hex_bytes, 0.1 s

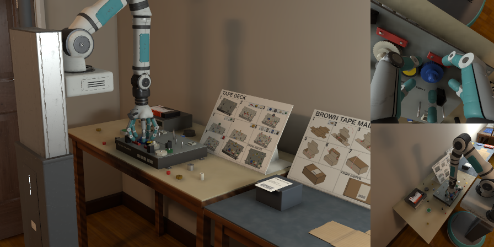R -191 605 1997, 0 100 0, -20 0 98, 69, tips 0 -42 146, 40 -13 147, 25 34 147, -25 34 147, -40 -13 147. Base. Camera 1484, 0 26 96, 100 0 0

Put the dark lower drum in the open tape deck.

7F480C7AB800800800911800800800800800800800800800800800800800800800800800800
